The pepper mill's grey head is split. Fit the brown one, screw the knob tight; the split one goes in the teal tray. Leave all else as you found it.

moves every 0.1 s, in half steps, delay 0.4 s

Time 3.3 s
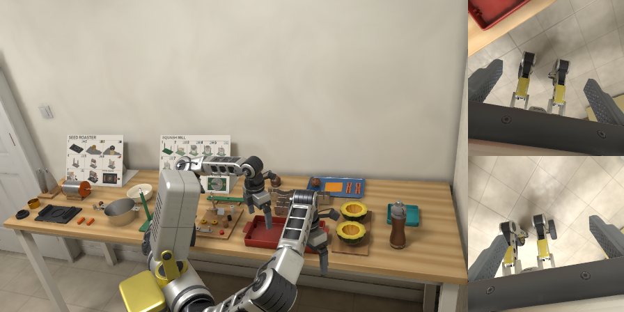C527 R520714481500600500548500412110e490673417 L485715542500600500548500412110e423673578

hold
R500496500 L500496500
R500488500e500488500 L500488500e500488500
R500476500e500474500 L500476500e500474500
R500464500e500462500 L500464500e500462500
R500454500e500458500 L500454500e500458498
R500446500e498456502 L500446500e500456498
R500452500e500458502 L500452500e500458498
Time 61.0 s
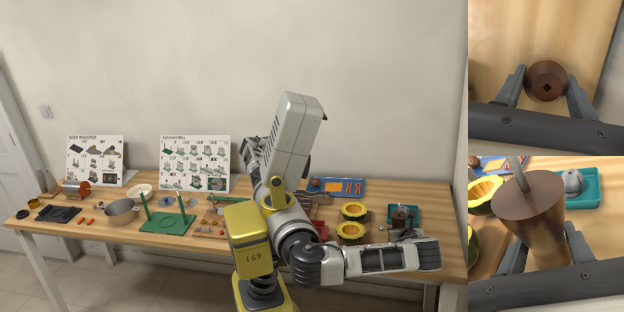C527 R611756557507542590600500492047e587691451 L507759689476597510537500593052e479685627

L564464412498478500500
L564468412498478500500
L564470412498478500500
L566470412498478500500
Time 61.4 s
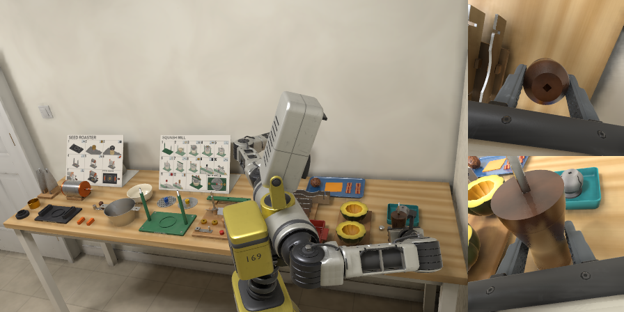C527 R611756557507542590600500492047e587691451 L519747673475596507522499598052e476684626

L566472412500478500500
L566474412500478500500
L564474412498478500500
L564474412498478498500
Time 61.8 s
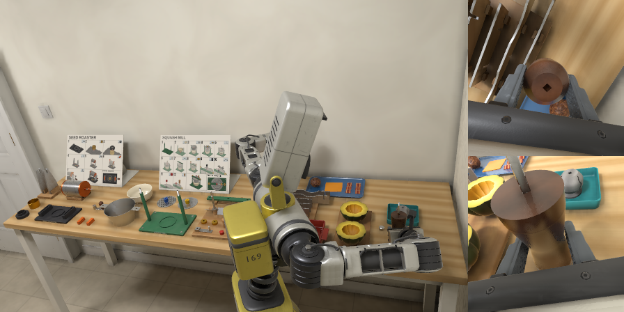C527 R611756557507542590600500492047e588691451 L532740654474597502506500600052e480683627

L566476412500478498500
L566476412500478500500e563482498
L566478412498478500500e566478495
L566478412500478500500
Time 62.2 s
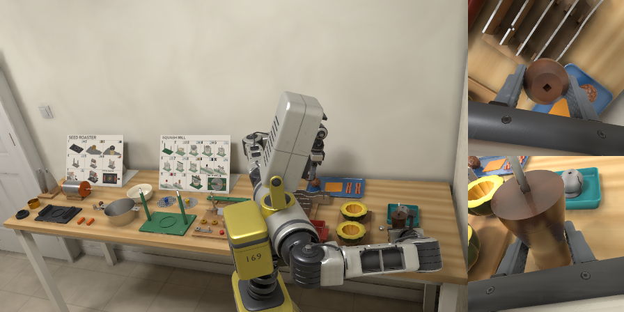C527 R611756557507542590600500492047e587691451 L546734635474597497490500599052e490681628

L564478412500478500500
L566478412500478500500
L567478414500478500500
L566480412500478498500
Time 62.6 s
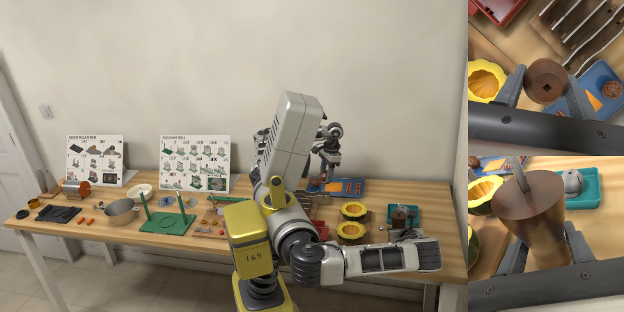C527 R611756557507542590600500492047e587691451 L560729616475597493474500597052e505677627

L566480412500478498500e575480467
L566480412498478500500e574476461
L568480411498478500500e571484458
L566482412500478498500e574488451
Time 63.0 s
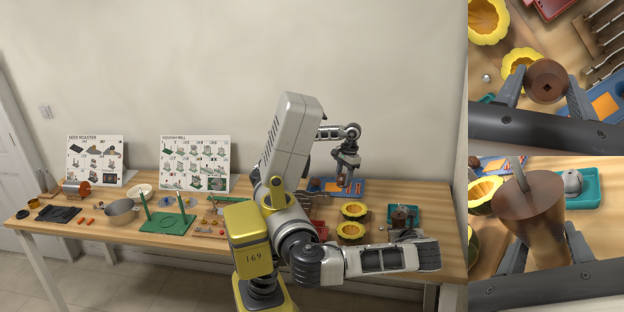C527 R611756557507542590600500492047e587691451 L575724597476597490459499591052e521674622

L566484412500478498500e569484446
L566484412500478500500e566488440
L567484414500478500500e565490434
L564488418500480498500
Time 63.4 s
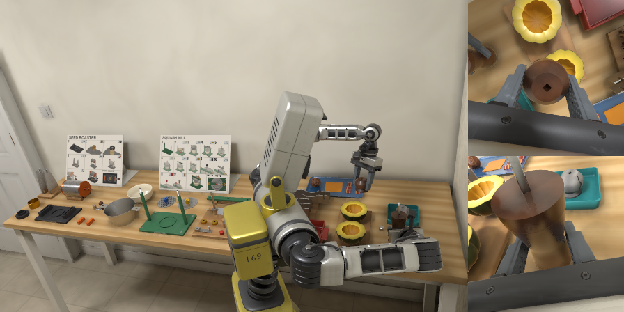C527 R611756557507542590600500492047e587691451 L589720577478596485444500583052e537671613

L555492428500482498500
L532498457
L511498486
hold
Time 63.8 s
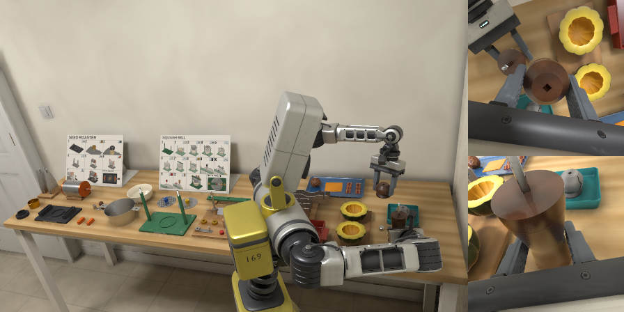C527 R611756557507542590600500492047e587691451 L603717558481597482432500573052e551668599

hold
L505508505500496500500
L508516511500492502500
L506520509
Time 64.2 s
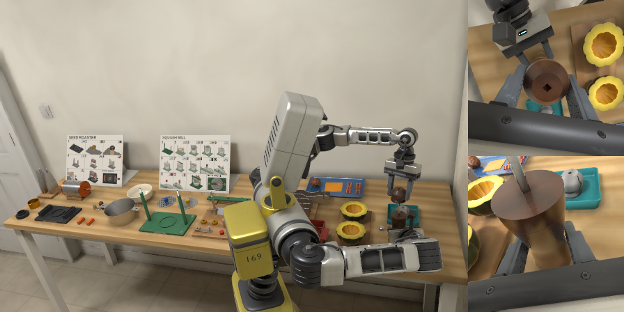C527 R611756557507542590600500492047e587691451 L609716551482597481427500569052e554668594

L502520502
L500524500
L500530500
L500534500
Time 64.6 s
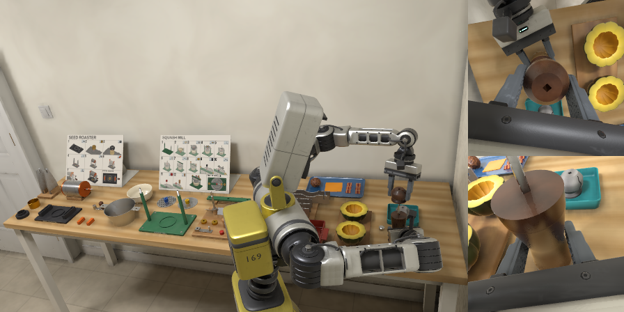C527 R611756557507542590600500492047e588691451 L610718552482596480425500566052e555669594

L500538500
L500538500
L500538500
L498532500
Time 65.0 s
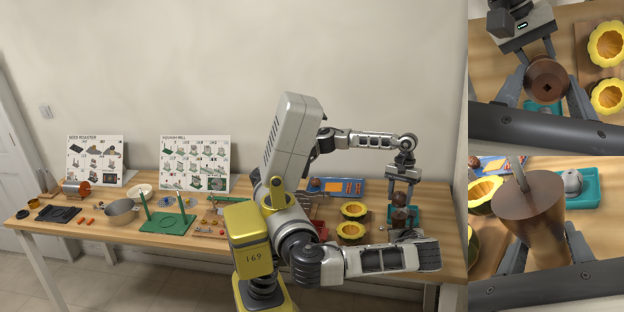C527 R611756557507542590600500492047e587691451 L610724552482596480425500566052e555672594

L500524500
L500512500
hold
hold
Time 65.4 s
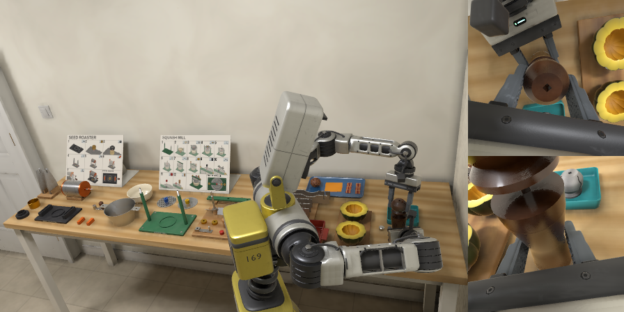C527 R611756557507542590600500492047e587691451 L610732552482596481425499566052e555676595

L500502500500500500513
hold
hold
hold
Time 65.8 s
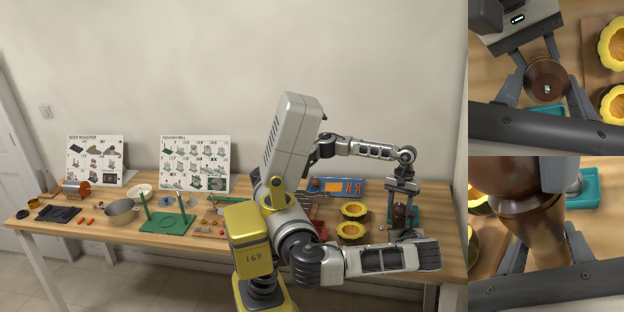C527 R611756557507542590600500492047e587691451 L610734552482596481425500566052e555677595

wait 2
L500480500
L500444500
L496422513502492500500
L490426534506478499500
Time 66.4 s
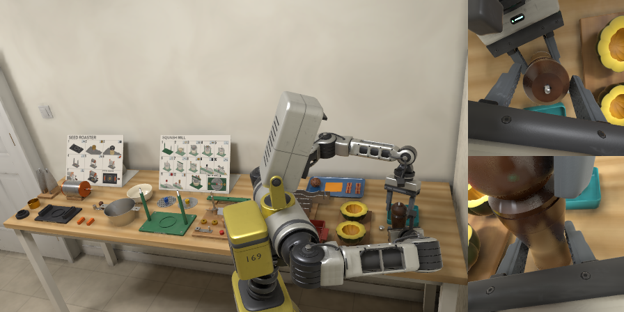C527 R611756557507542590600500492047e588691451 L610734552482596481425500566065e555677595

L482460556510464498500
L475504572512456498500
L476542574512452498485
L480566565512450498500
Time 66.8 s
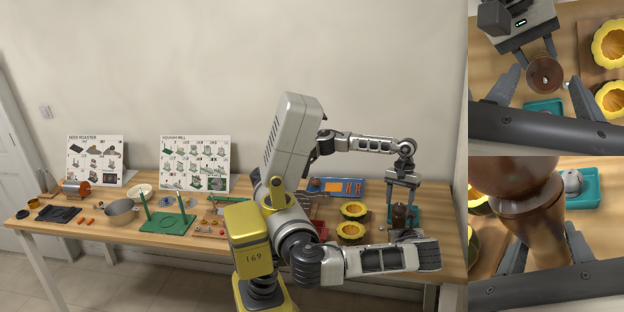C527 R611756557507542590600500492047e587691451 L610723554484597481422499563065e553670597

L485582550514448497500
L489590539514450497500e481520520
L493594528514450497500
L496596519514450497500
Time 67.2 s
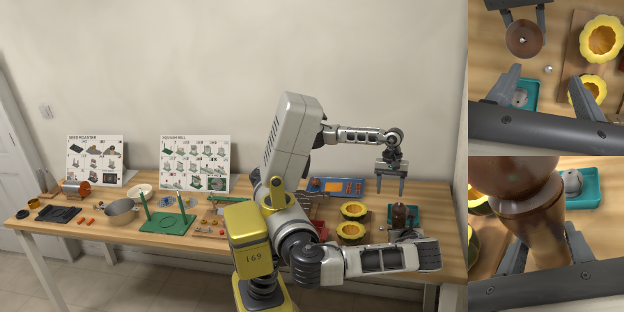C527 R611756557507542590600500492047e588691451 L605725568491598485406497534050e543671608

L496594513512452498500
L498586509512456498500
L499562504510466498500
L500528502
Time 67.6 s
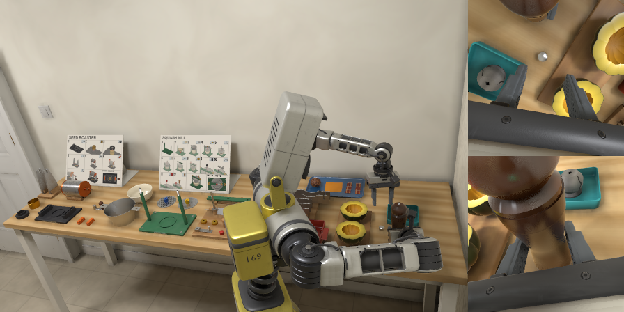C527 R611756557507542590600500492047e588691451 L603745576498600493400497496050e541677611

hold
L500500500500500500500
hold
hold
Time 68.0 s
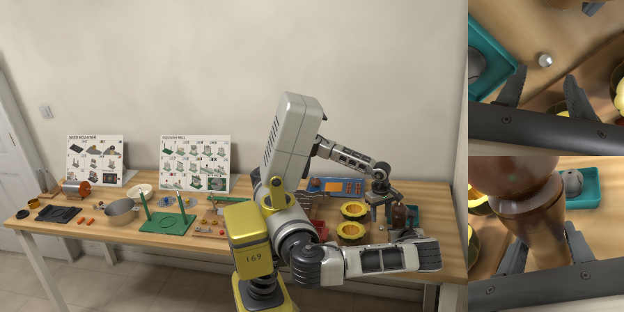C527 R611756557507542590600500492047e588691451 L602761578500600500405500468050e542681609

L503526493
L504550489
L502552491
L502536498
L502520500
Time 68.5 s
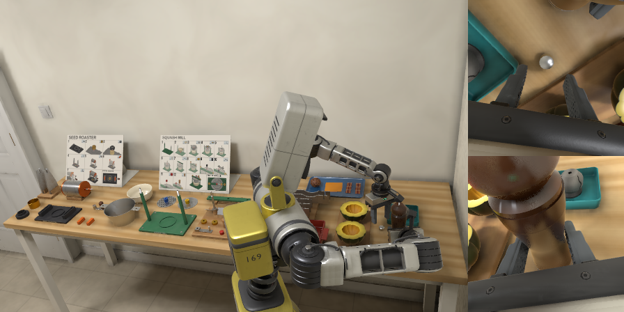C527 R611756557507542590600500492047e588691451 L603763577500600500405500468050e543682609

hold
L500500500498500500500
L500498500498500500460
L500500500500500500460
